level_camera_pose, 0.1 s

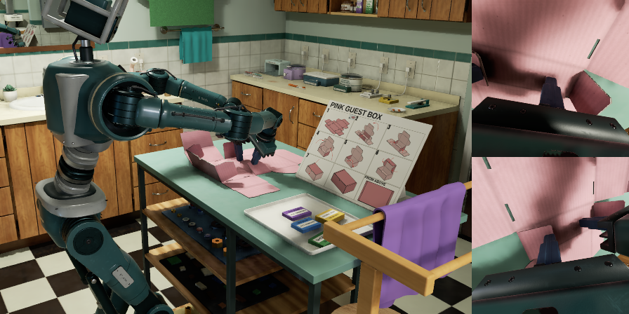R 73 603 1741, -25 88 40, -47 -47 74, 0. L 18 625 1842, 14 99 9, -55 0 84, 0. Base. Camera 641, 0 32 95, 100 0 0
R518651685475588540453453574000 L505656711514599509445500584000 B500500500

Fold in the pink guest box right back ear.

R523647678476589539452454575000 L505658710514599509445500584000
